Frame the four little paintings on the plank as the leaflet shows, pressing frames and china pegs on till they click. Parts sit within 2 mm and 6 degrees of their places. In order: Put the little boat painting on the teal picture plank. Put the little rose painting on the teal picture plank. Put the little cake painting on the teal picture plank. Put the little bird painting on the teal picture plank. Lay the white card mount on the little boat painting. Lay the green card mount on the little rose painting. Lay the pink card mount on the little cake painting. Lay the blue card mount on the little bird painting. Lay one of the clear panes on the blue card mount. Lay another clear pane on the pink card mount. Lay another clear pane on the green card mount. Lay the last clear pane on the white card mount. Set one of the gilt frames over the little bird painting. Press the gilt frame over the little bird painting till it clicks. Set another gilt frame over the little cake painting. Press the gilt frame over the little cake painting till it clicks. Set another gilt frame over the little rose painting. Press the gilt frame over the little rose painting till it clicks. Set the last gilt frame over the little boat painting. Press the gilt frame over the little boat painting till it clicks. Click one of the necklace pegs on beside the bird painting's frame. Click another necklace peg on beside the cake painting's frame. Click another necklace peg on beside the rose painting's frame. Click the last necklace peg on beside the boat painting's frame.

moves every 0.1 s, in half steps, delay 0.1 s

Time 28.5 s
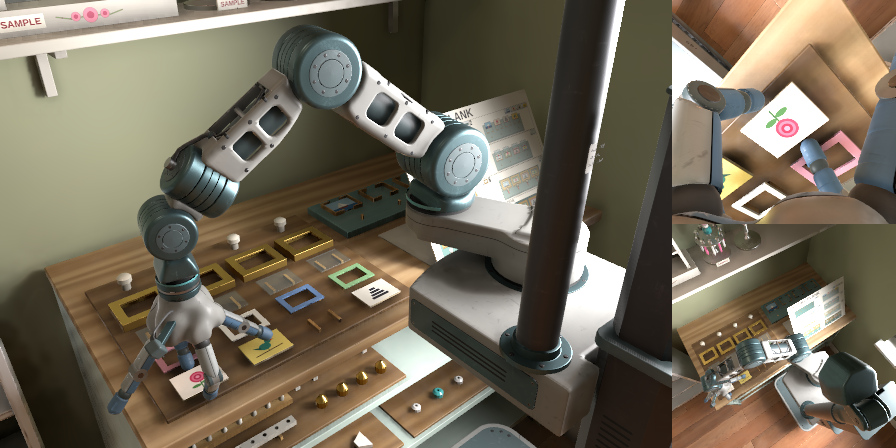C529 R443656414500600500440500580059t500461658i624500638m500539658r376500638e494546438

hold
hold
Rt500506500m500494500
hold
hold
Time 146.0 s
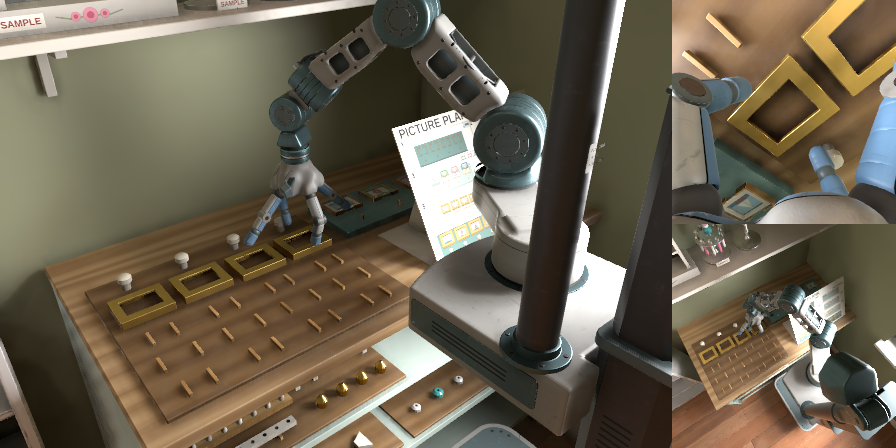C529 R478650518500600500440500580090t500445658i624500638m500554658r376500639e530539498

R503518499
R501522498
R501522498
R500520500
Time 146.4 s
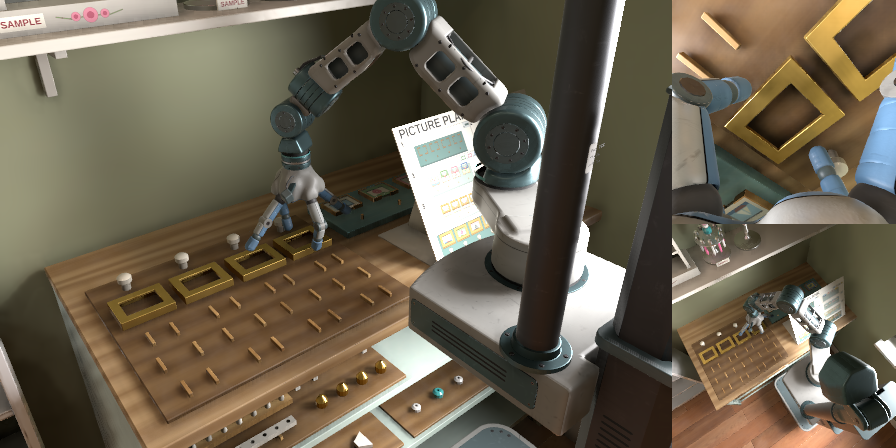C529 R478654518500600500440500580090t500445658i624500638m500554658r376500639e529541498

R500516500
hold
hold
hold
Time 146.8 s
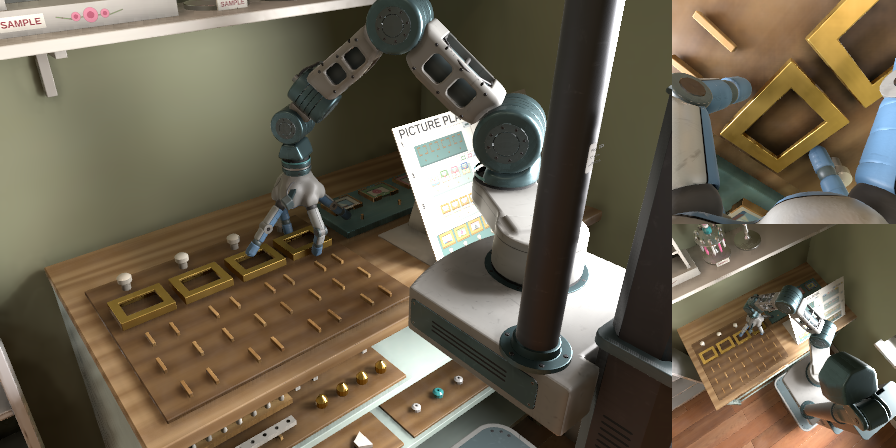C529 R478656518500600500440500580090t500445658i624500638m500554658r376500639e528542499

Rt500505500m500495500
hold
Rt500505500m500495500
Rt500501500m500499500
Rt500504499i497500502m500494499r501500501
Ri493500506r504500503
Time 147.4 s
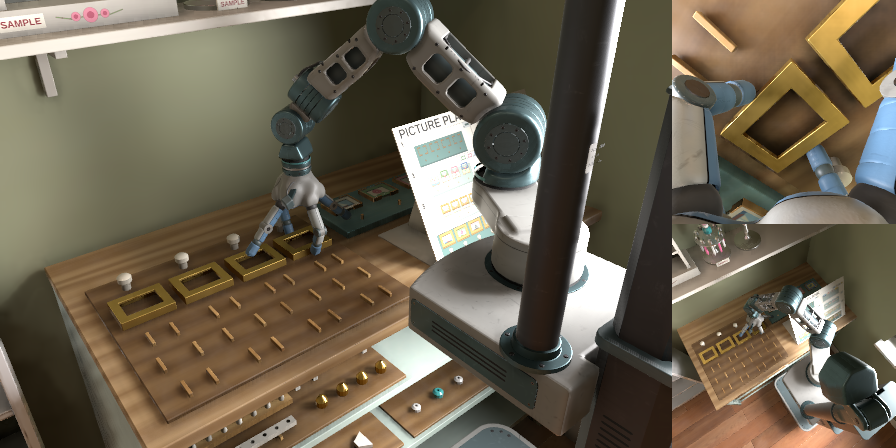C529 R478656518500600500440500580080t500451657i623500639m500549658r377500639e528542499

Rt500504499m500494499r505500505
Ri495500504m500494499r506500505
Ri493500505r507500505
Ri493500505r504500503
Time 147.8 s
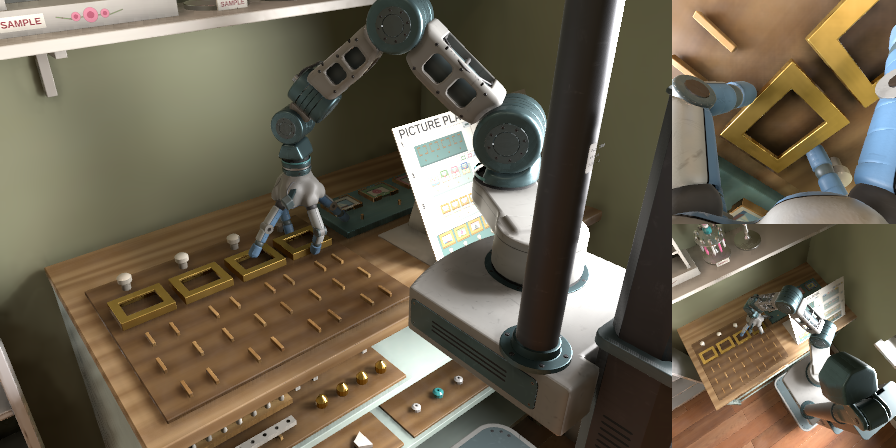C529 R478656518500600500440500580078t500452657i617500644m500549657r382500644e528542499

R500494500r505500503
R500480500i496500503r505500504
R509464509
R523450522
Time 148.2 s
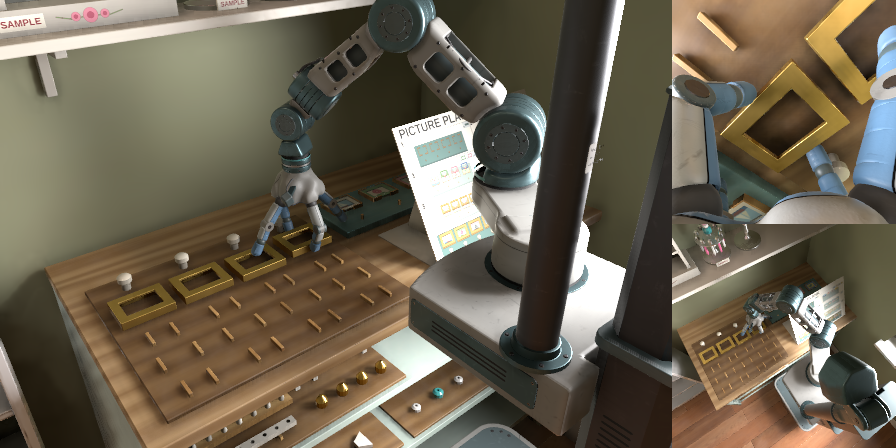C529 R478652518500600500440500580078t500451657i610500649m500549657r389500649e530540498

R542452542r500500499
R560468560r497500498e556488523
R572484572r499500499
R576494577r502500501
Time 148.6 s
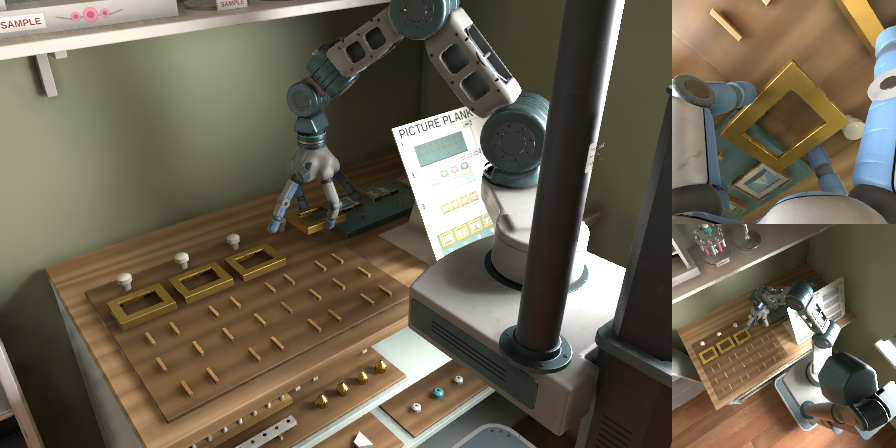C529 R490645530499600500440500580078t500451657i609500650m500549657r388500648e541537502

R576498577r501500500
R576500577r502500501
R578500578
R576500577
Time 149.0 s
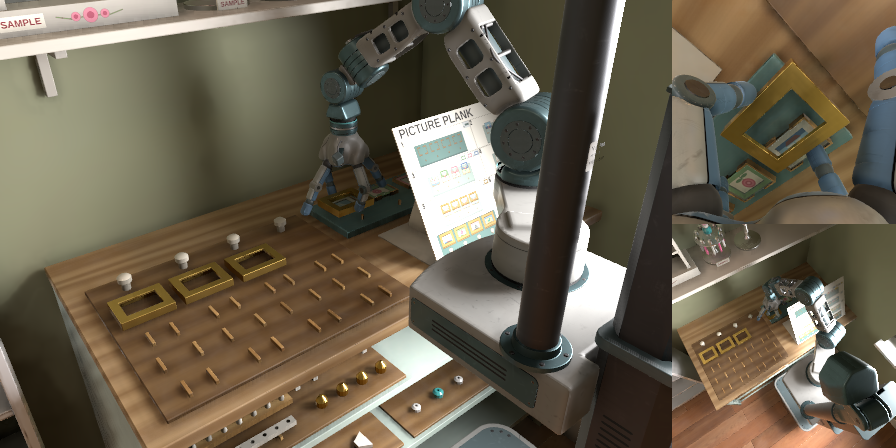C529 R507645547499600500440500580078t500451657i609500650m500549657r390500649e551536509

R574500576
R574500576
R577500575501502498500
R576500577e540520533
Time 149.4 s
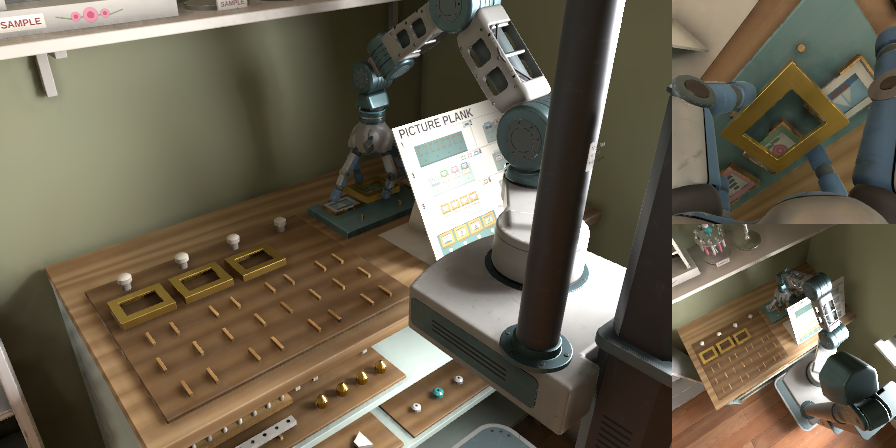C529 R523645563500600500440500580078t500451657i609500650m500549657r391500649e559538516

R576500577
R576500577
R576500577
R576500577500500500500
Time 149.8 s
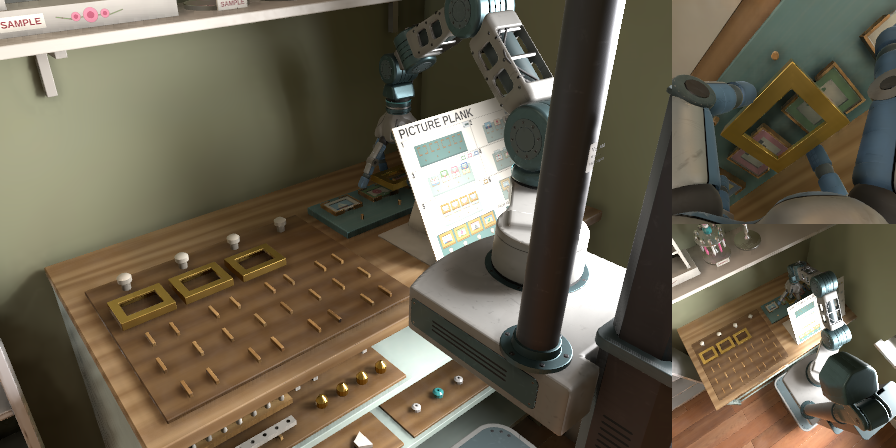C529 R537645578500600500440500580078t500451657i609500650m500549657r391500649e565542522

R576500577
R574500576
R574500576
R574502576
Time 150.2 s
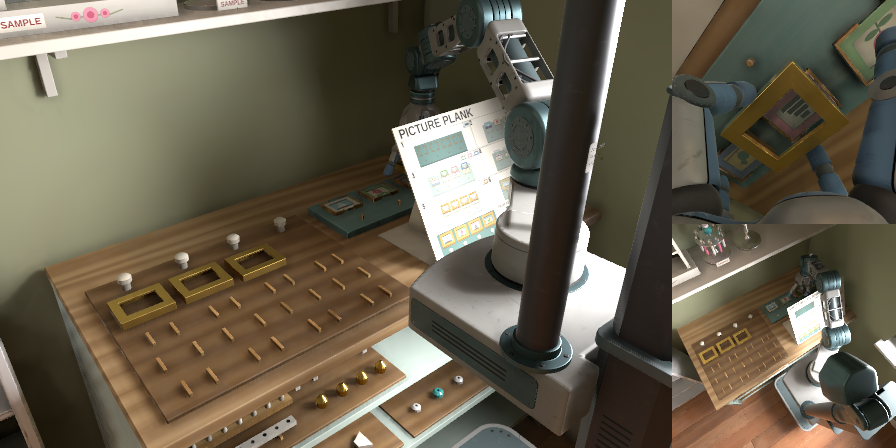C529 R553645594500600499440500580078t500451657i609500650m500549657r391500649e572548531

R572506572
R563514564
R544520546
R524526525
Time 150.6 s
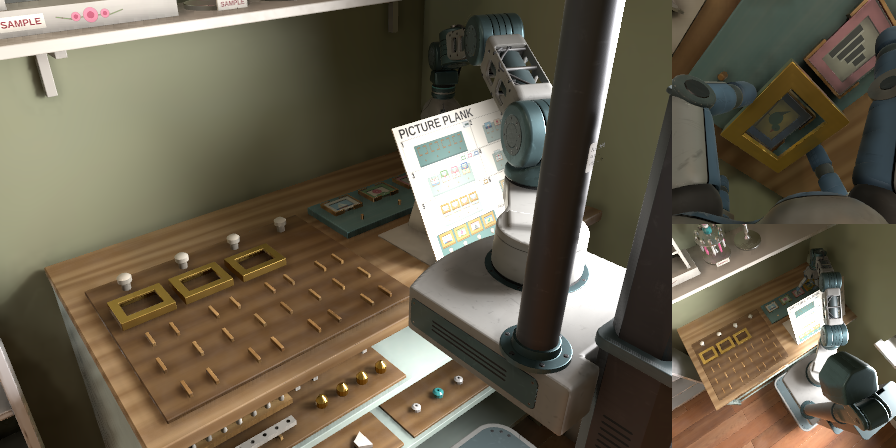C529 R568647608500600499440500580078t500451657i609500650m500549657r391500649e578559540

R507522508
hold
hold
hold
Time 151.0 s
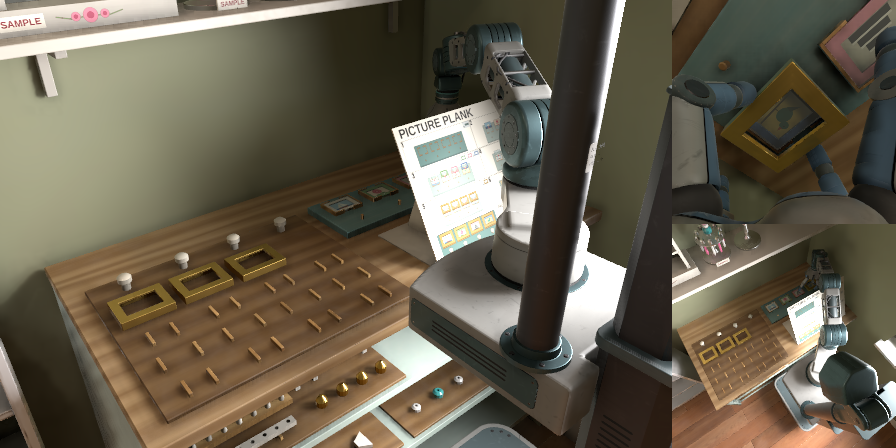C529 R570650610500600500440500580078t500451657i609500650m500549657r391500649e578564542

R500500500
hold
R500502500
R500504500
R500508500
R500512500
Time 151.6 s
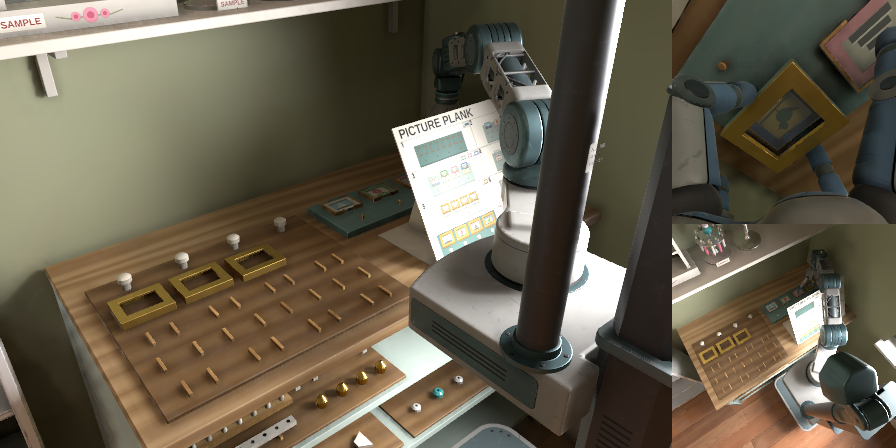C529 R570651610500600500440500580078t500451657i609500650m500549657r391500649e578564542

R500512500
R500510500
hold
hold
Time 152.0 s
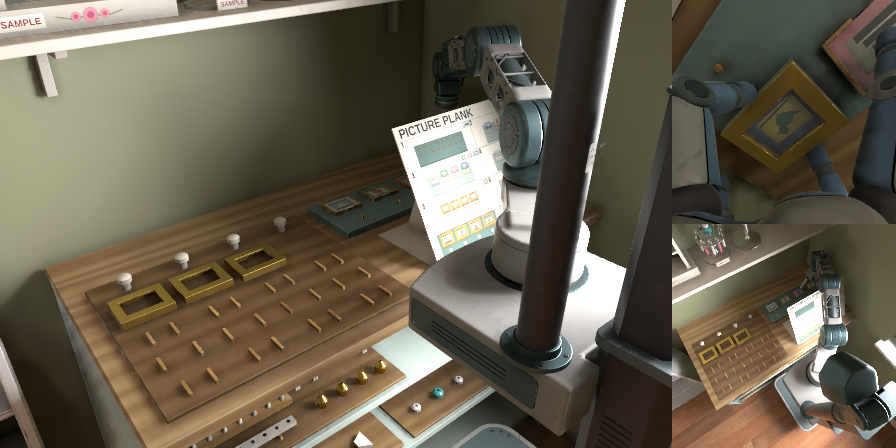C529 R570653610500600500440500580078t500451657i609500650m500549657r391500649e578565542

hold
Rt500502500m500497500
Rt500499500m500499500
Rt500498500m500502500
Rt500497500m500503500
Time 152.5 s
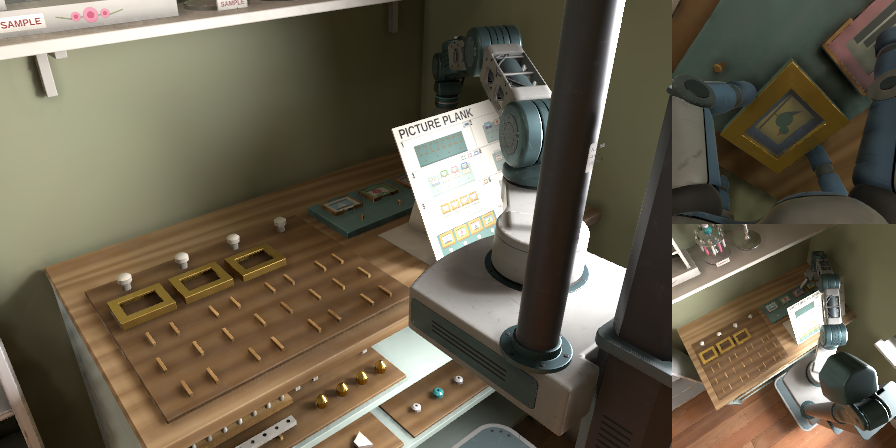C529 R570653610500600500440500580080t500450657i609500650m500549657r391500649e578565542

hold
Ri503500498r497500498
R500496500i508500494r491500494
R500486500i511500492r489500492
R500480500i510500492r490500492
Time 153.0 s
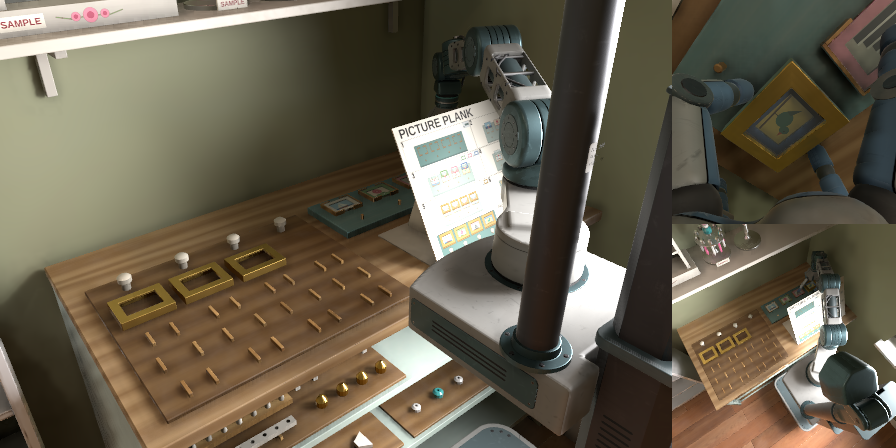C529 R570653610500600500440500580085t500448657i614500646m500552657r385500646e578565542

R500478500i507500494e506496496
R500482500i504500496r496500496
R502492501500502500500i503500498
R500498500
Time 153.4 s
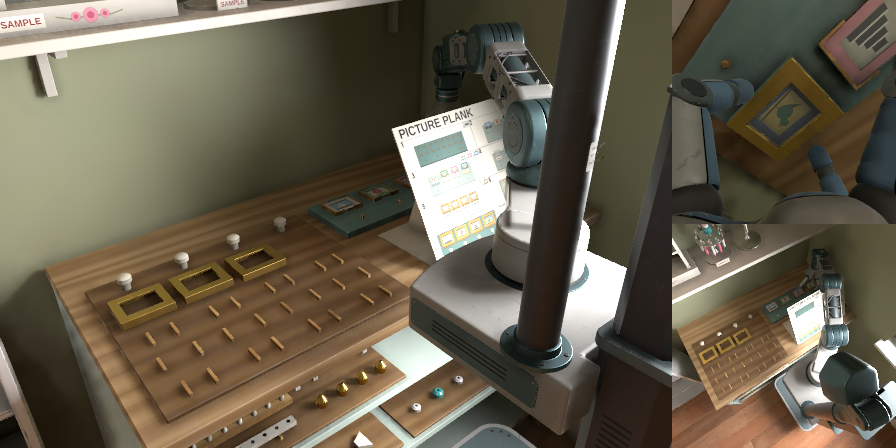C529 R570649610500600500441500580085t500448657i623500639m500552657r377500639e579564542

Rr499500499
hold
Rt500517500m500487500
hold
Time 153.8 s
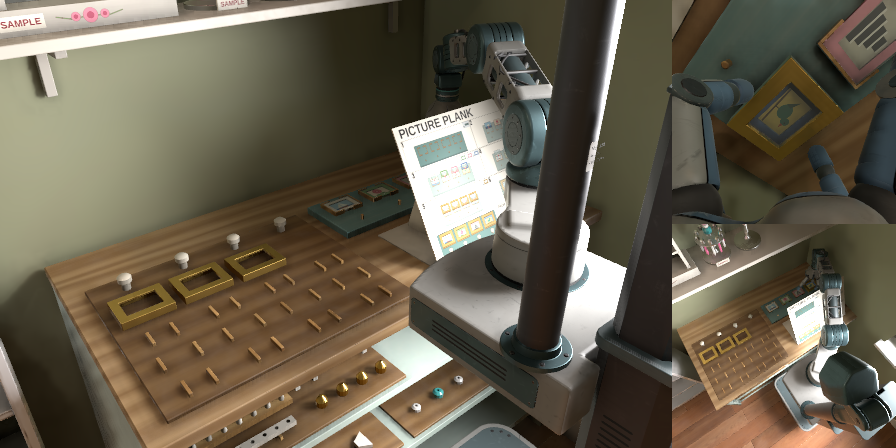C529 R570649610500600500441500581084t500449657i624500638m500551657r376500639e579564542

Rt500513500m500487500
Rm500491500
Rm500495500
hold
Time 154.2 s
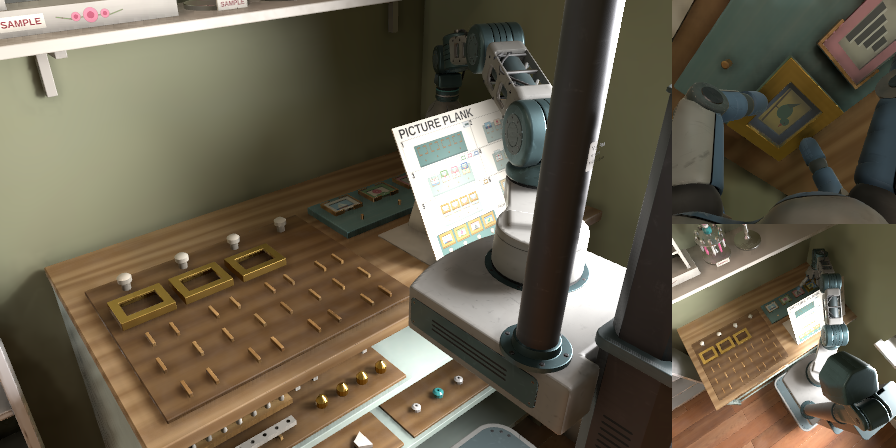C529 R570649610500600500441500581052t500465657i624500638m500536658r376500638e579564542

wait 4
R500504500
R499508502
R499514502
R500518500
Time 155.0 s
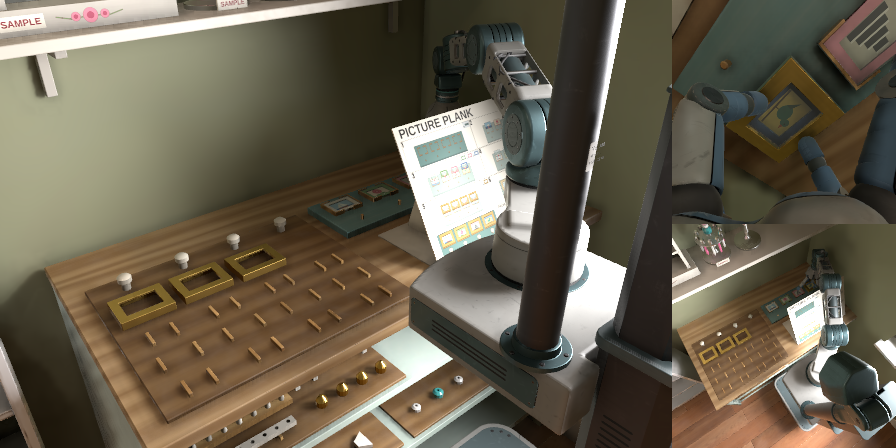C529 R570649611500600500441500581051t500465657i624500638m500535657r376500638e579564542

R500524500t500501500
R500530500m500501501
Rt500502501
R500524500m500502502
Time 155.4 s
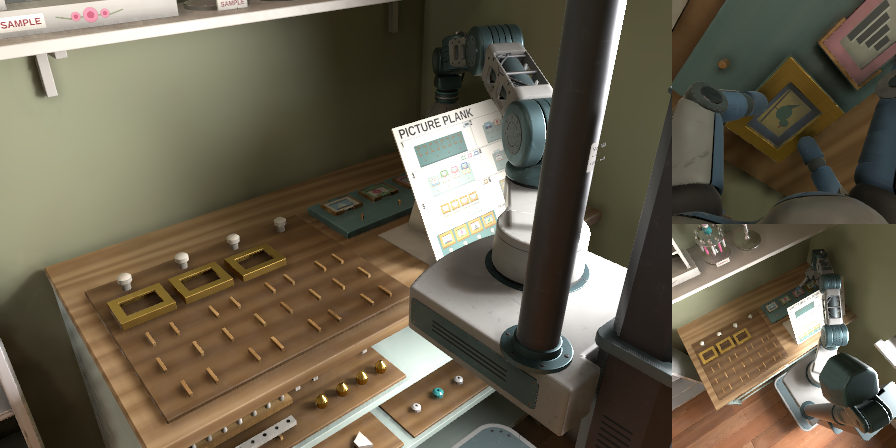C529 R570650611500600501441500581050t500465657i624500638m500534657r376500638e579565542

R500504500t500503502m500502503
R500484500m500502503
R500480500t500499499m500500499
Rm500499498
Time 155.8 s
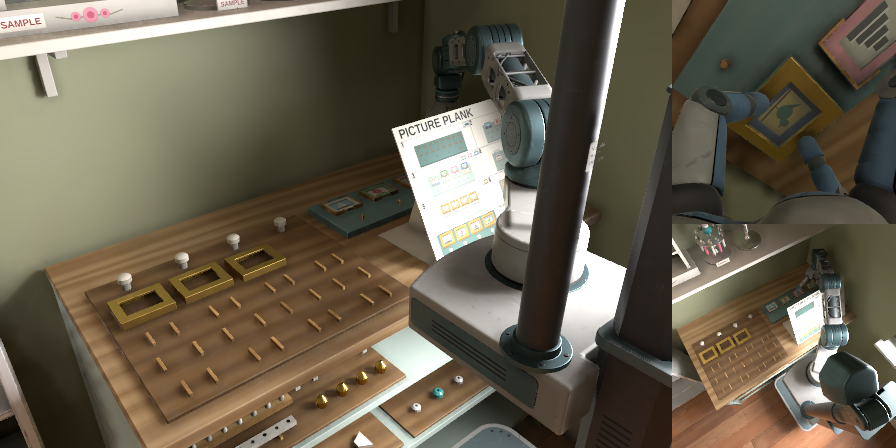C529 R570649611500600500441500581049t500467659i624500638m500536659r376500638e579564542

Rt500498499
hold
R498498499t500494500m500506500
R493492492t500482500m500518500
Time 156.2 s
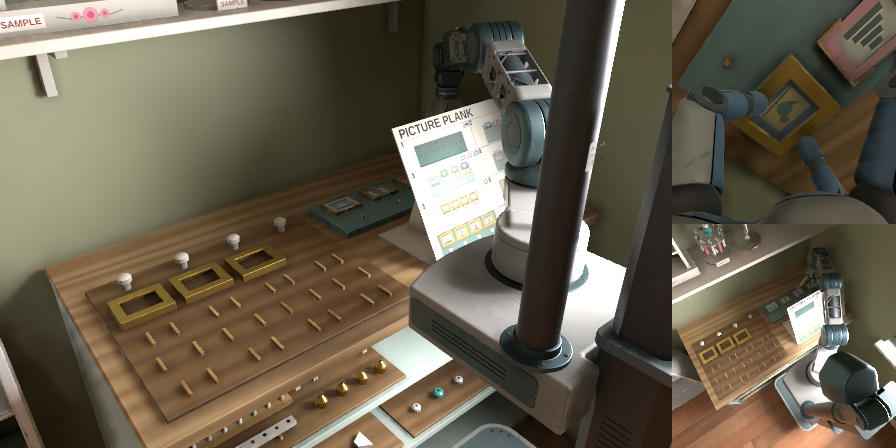C529 R570647611500600500441500581050t500465657i624500638m500534657r376500638e579563542

R484488483t500482500m500519500
R465488467
R448492451
R433494436
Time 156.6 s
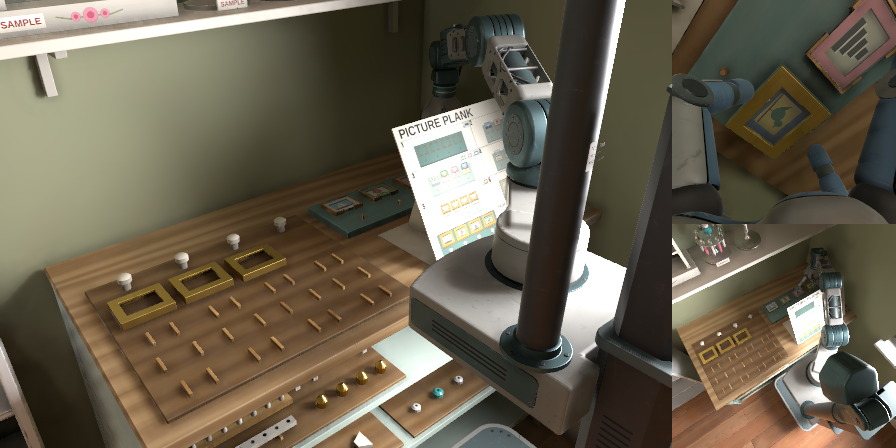C529 R565645605500600500441500581088t500446657i624500638m500553657r376500638e576556537

R426496429
R423500425e473464460
R421500424
R423500425
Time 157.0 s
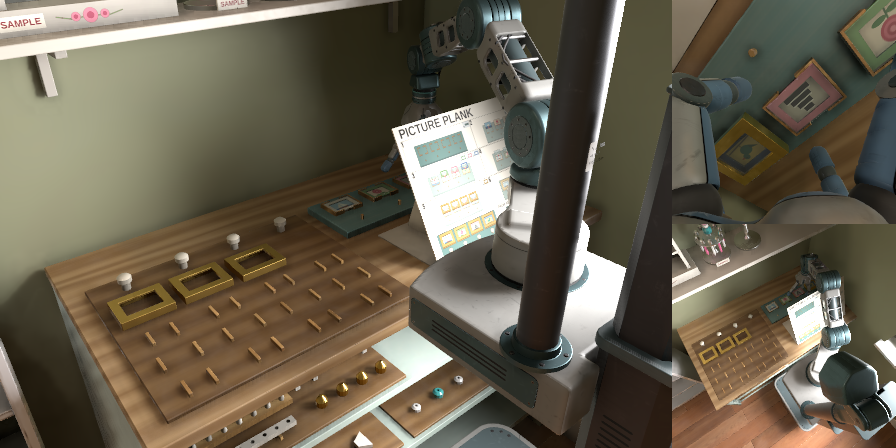C529 R549645590500600501441500581089t500446657i624500638m500554657r376500638e570547528

R420498426
R421500424
R421500424
R423500425
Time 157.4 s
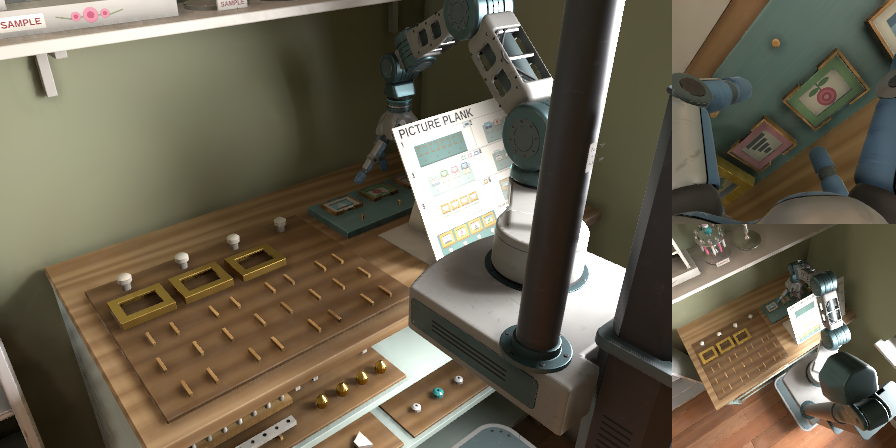C529 R534645576500600501441500581089t500446657i624500638m500554657r376500638e564542522

R420500426500498500500
R422500427
R423500425e465494467
R423500425
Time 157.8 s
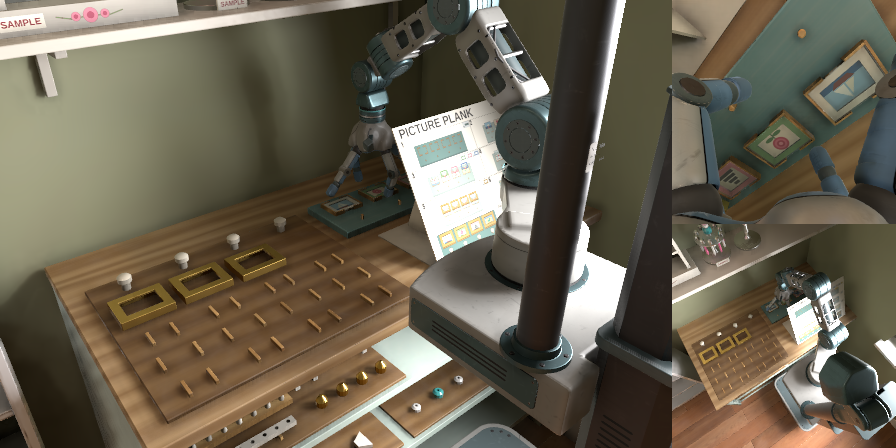C529 R515645558500600501441500580089t500446657i624500638m500554657r376500638e554538513

R423498425
R420500426
R420500426
R423500425
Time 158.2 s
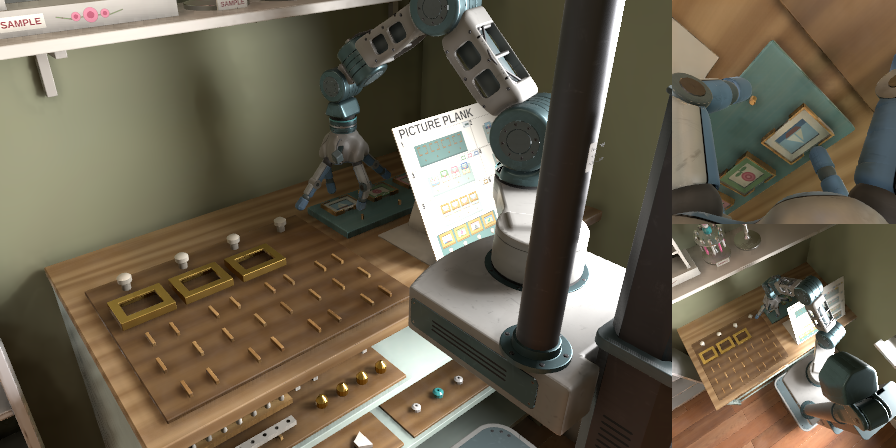C529 R498645542500600501441500581089t500446657i624500638m500554657r376500638e544537506

R423500425
R421500424499498502500
R420500426
R422500427
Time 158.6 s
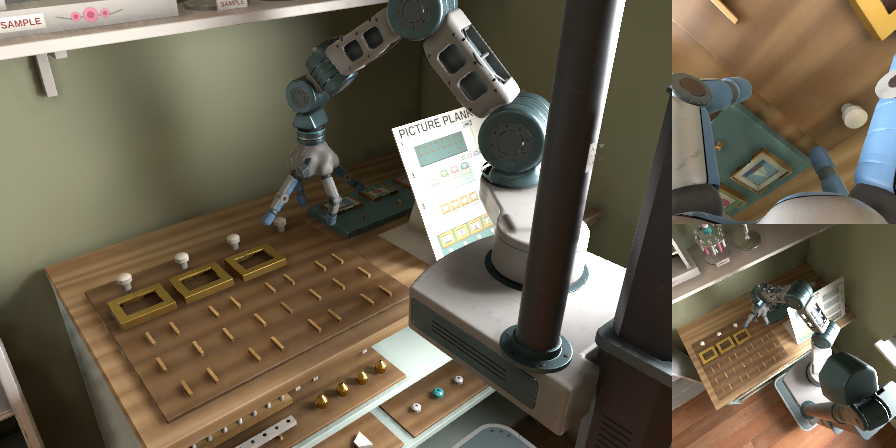C529 R484645528500600500440500580089t500446657i624500638m500554657r376500638e536538501

R423500425e449516468
R423500425e449520468
R425504426
R429508435
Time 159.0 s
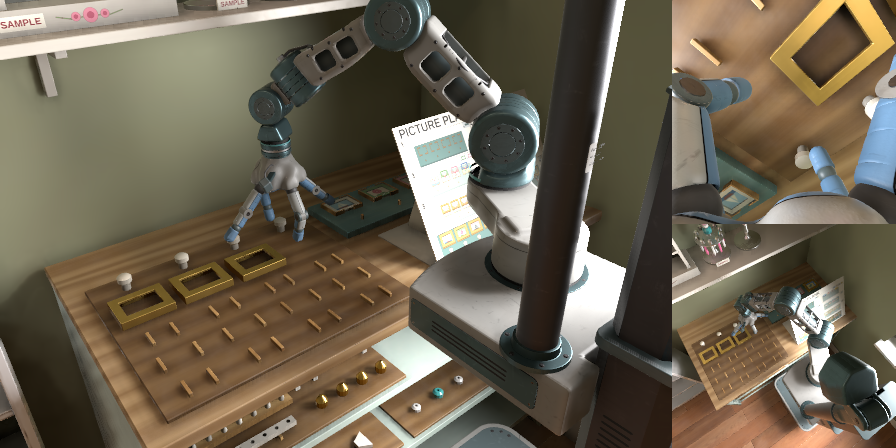C529 R465645510500600500440500580089t500446657i624500638m500554657r376500638e522541493

R440516444
R463522466
R483524485
R495516496
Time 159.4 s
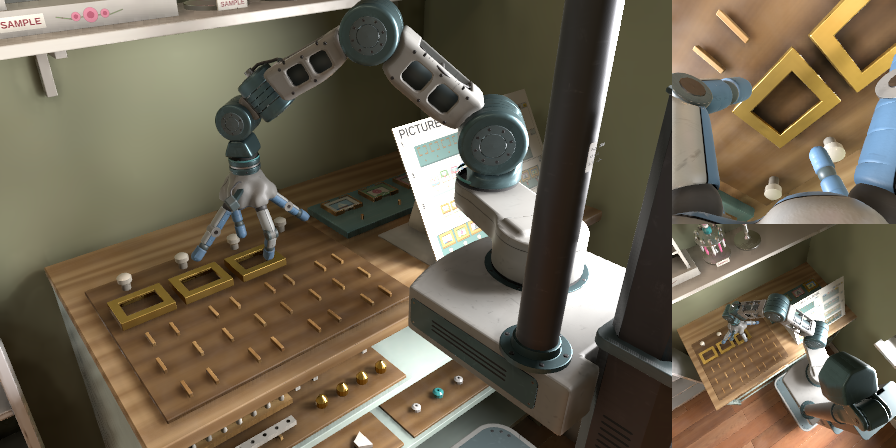C529 R455648500500600500440500580089t500446657i624500638m500554657r376500638e514544489

hold
hold
hold
R503508499
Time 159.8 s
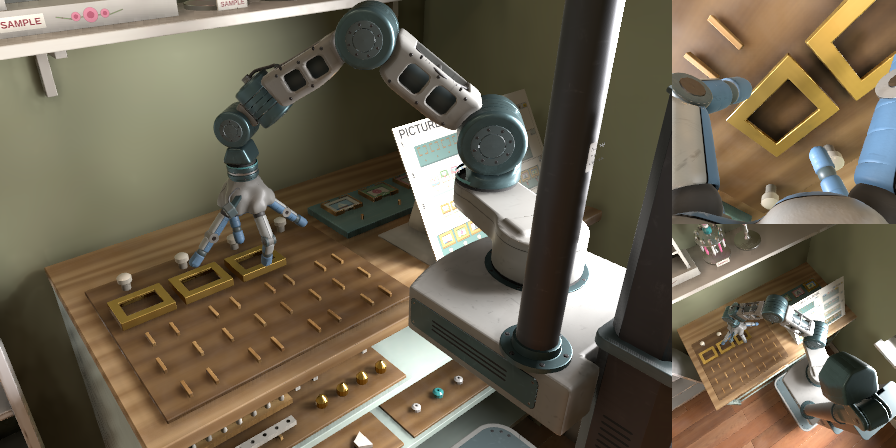C529 R454650500500600500440500580089t500446657i624500638m500554657r376500638e513545489

R504516497
R503522499
R502522501
R500520500
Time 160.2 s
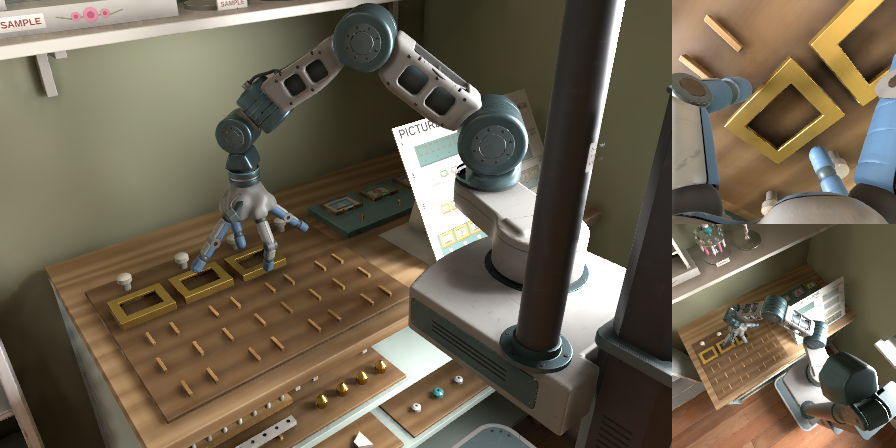C529 R454653499500600500440500580089t500446657i624500638m500554657r376500638e513546489

R500516500
hold
hold
hold
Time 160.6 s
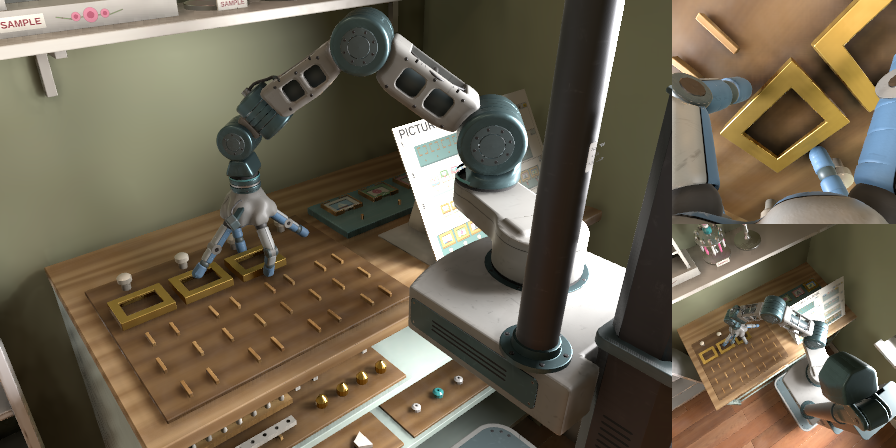C529 R454656499500600500440500580089t500446657i624500638m500554657r376500638e511548489

Rt500505500m500495500
hold
Rt500505500m500495500
Rt500504500m500495500
Ri499500501m500495499r501500501
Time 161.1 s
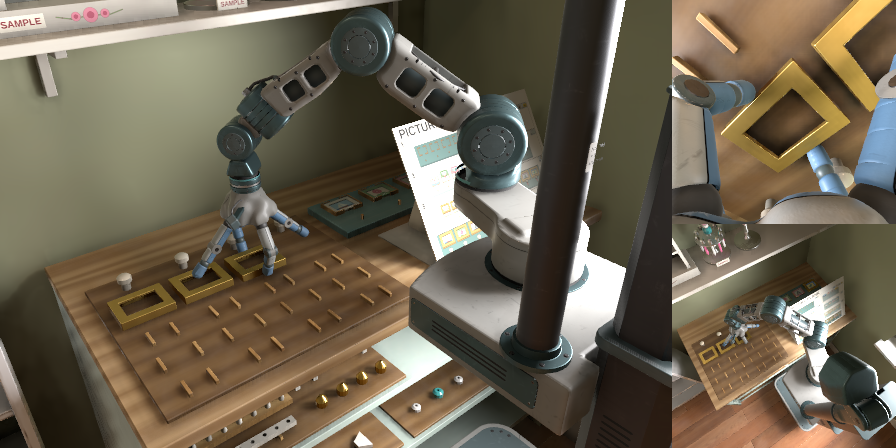C529 R454656499500600500440500580080t500451658i624500638m500550657r376500638e512548489

Rt500503499i496500503m500495499r503500503
Rt500504499i495500505m500494499r505500505
Ri494500505r505500505
Ri493500505r504500504
Ri495500504
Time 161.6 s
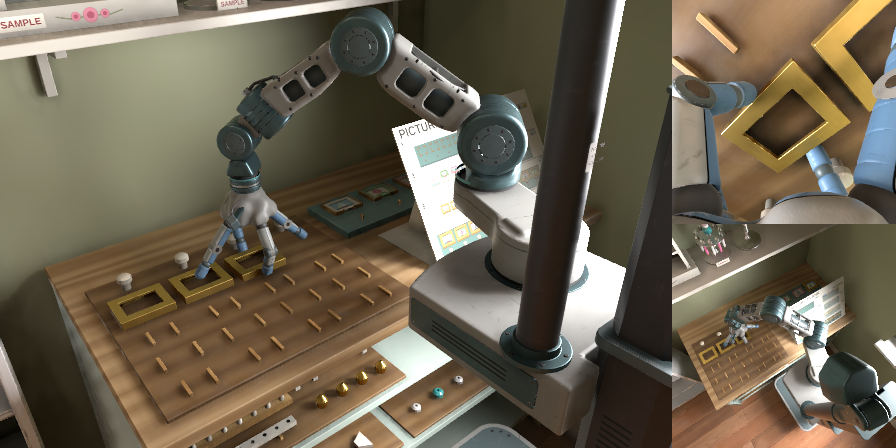C529 R454656500500600500440500580078t500452657i618500643m500549657r381500643e512548489

R500492500i495500504r502500502
R500480500i494500504
R509464509i498500502
R523450522
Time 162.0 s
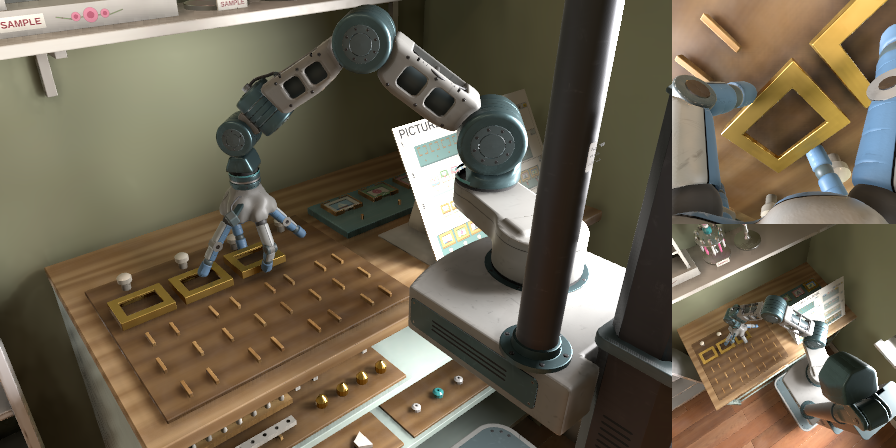C529 R454653500500600500440500580078t500452657i611500649m500549657r384500645e512547489

R542452542i499500500
R560468560i502500498
R571484574
R575494579i498500501
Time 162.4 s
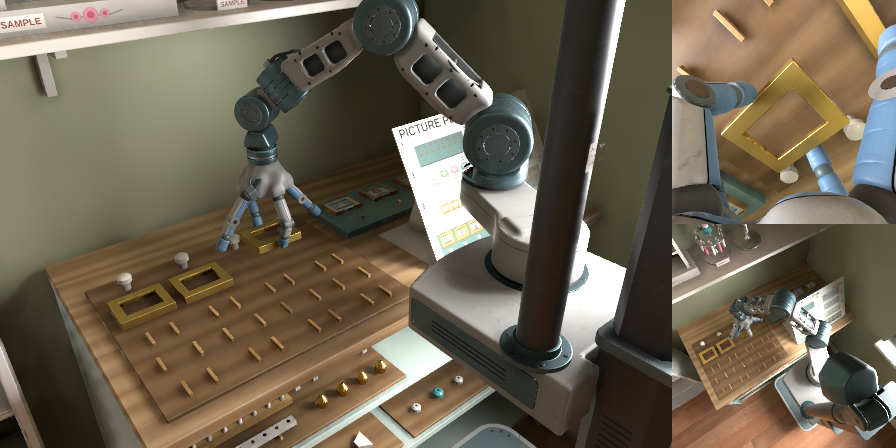C529 R464645510499600500440499580078t500452657i612500648m500549657r384500645e521541492

R578498578e556494536
R578500578e553500537
R578500578499502497500
R576500577
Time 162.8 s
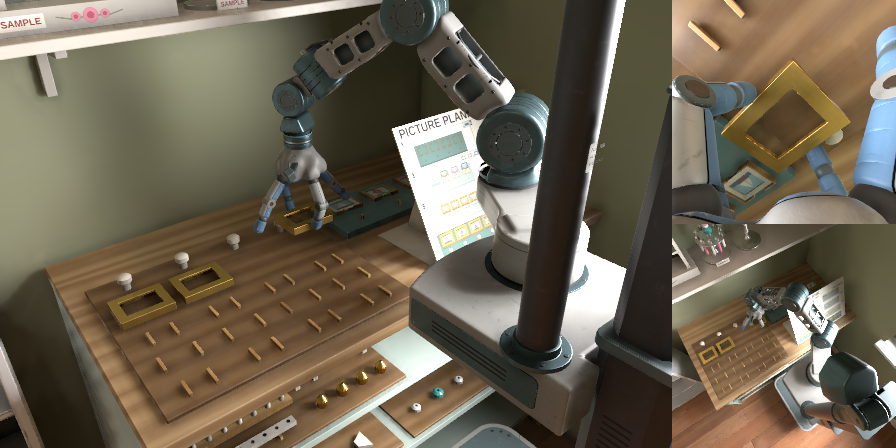C529 R481645527499600500440500580078t500452657i610500649m500549657r384500645e534539500

R576500577
R575498579
R575500579
R575500579
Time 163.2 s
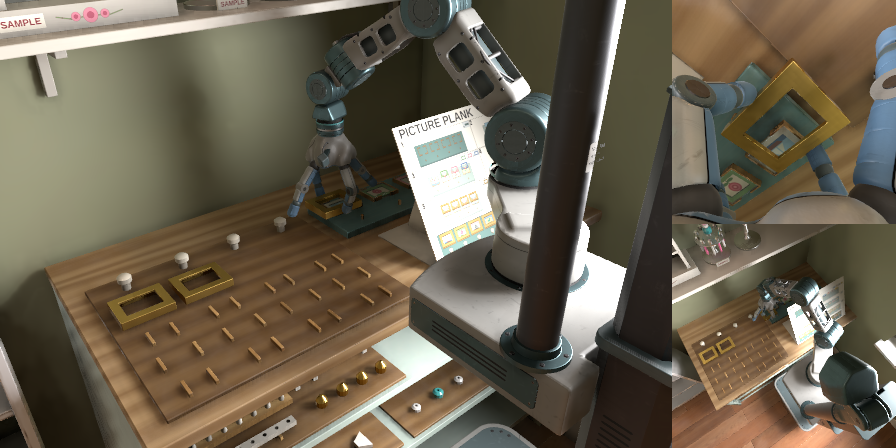C529 R499645545500600500440500580078t500452657i609500649m500549657r384500645e546538509

R576500577
R576500577
R576500577
R575500579
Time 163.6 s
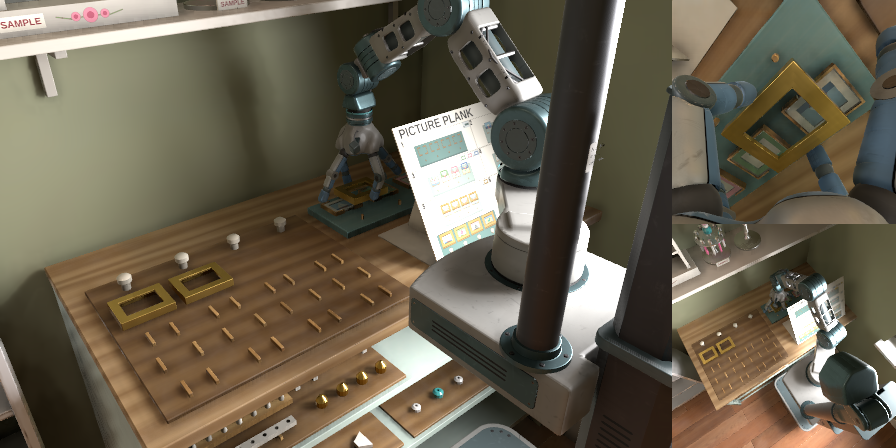C529 R514645560500600499440501580078t500452657i609500649m500549657r384500645e552539514

R577500580e543520534
R576500577
R576500577
R573502578
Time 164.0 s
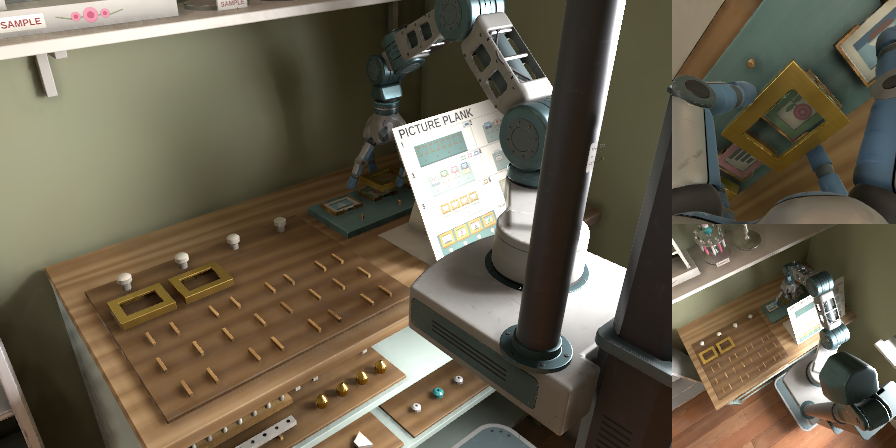C529 R530645576500600499440501580078t500452657i609500649m500549657r384500645e561543522

R572506572
R564512564
R546520547
R523526527
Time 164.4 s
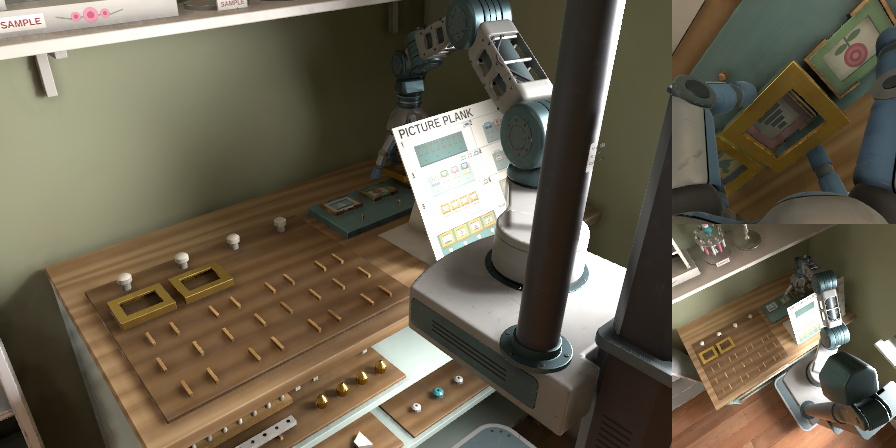C529 R546647592500600499440501580078t500452657i609500649m500549657r384500645e568550532

R506522510
R501510503
hold
hold
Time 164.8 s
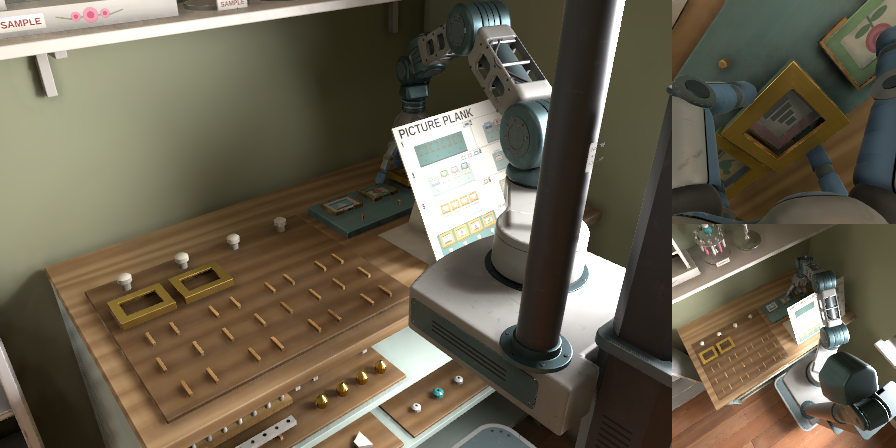C529 R547650593501600500440500580078t500452657i609500649m500549657r384500645e568552533

R501500498
R501504498
R501508498
R500512500
R500512500
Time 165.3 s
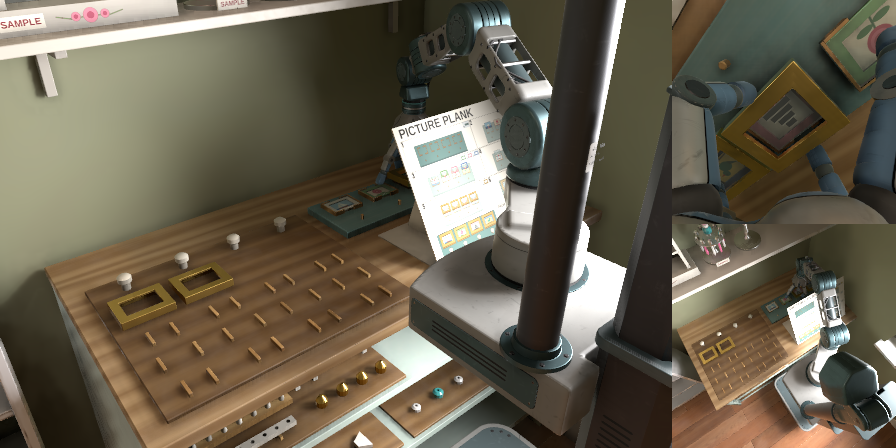C529 R547651593501600500441500580078t500452657i609500649m500549657r384500645e568552533

R500510500
hold
R500502500
hold
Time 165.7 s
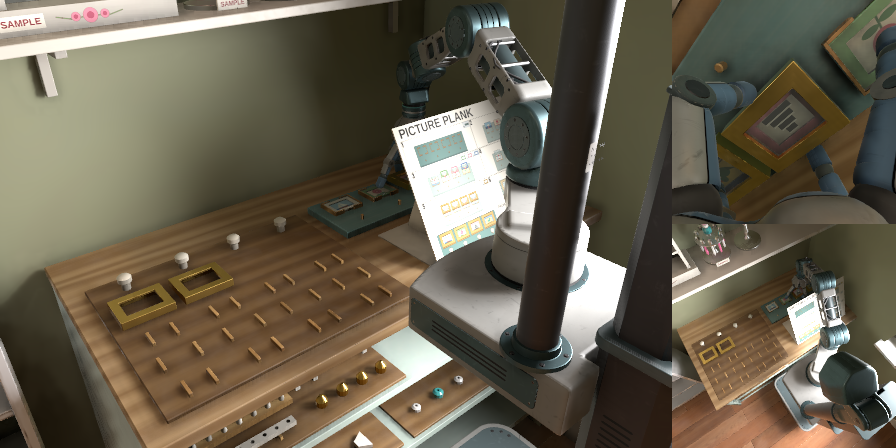C529 R547653593501600500441500580078t500452657i609500649m500549657r384500645e568553534

hold
Rt500503500m500496500
Rt500501500m500499500
Rt500499500m500501500
Rt500497500m500503500
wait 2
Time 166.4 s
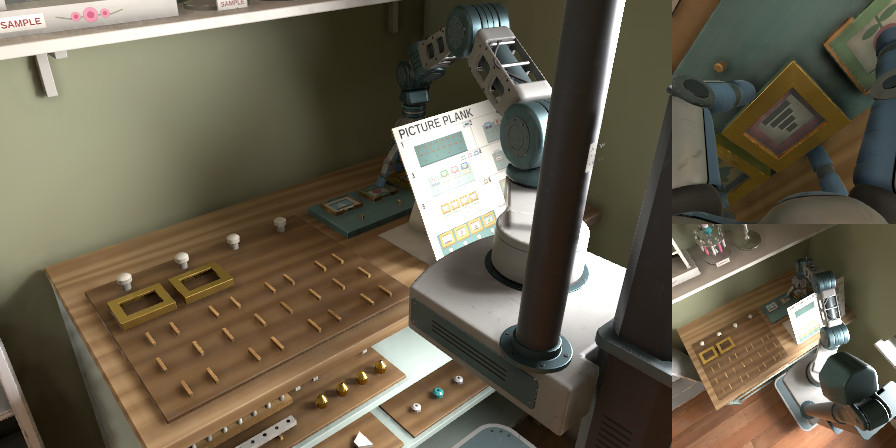C529 R547653593501600500441500580083t500449657i609500649m500551657r384500645e568553534

R500498500t500499500i507500496r496500497
R500490500t500499500i510500493r494500495
R500482500i511500492r494500495
R498478499i508500493r495500496
R498480499r497500497
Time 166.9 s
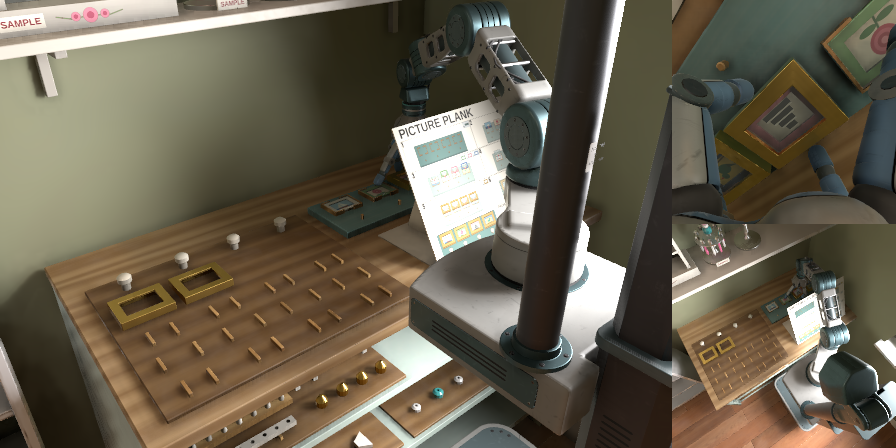C529 R547651593501600500441500580085t500448657i618500643m500552657r379500641e568552533

Ri503500497
R500496500
Rr499500499
hold
Rt500512500m500489500
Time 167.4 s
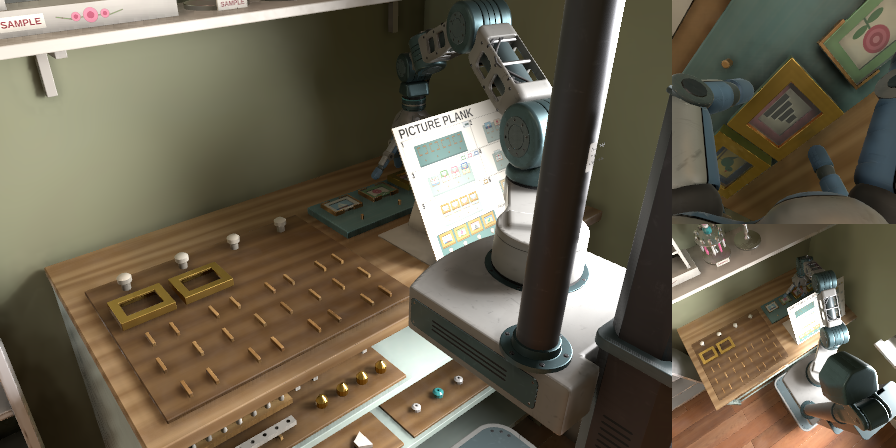C529 R547649593501600500441500580085t500448657i623500639m500552657r376500639e568551533

Rt500517500m500487500
Rm500487500
Rt500507500m500490500
hold
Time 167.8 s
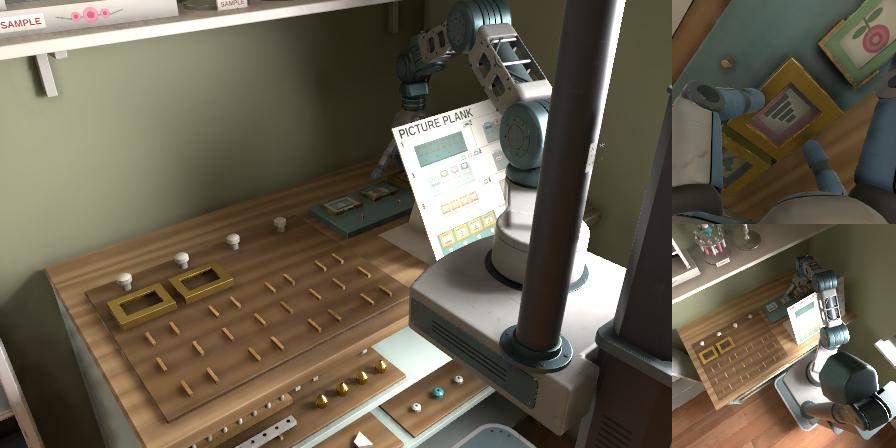C529 R547649593501600500441500580056t500464657i623500639m500539657r376500638e568551533

hold
hold
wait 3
R500504500
R500508500
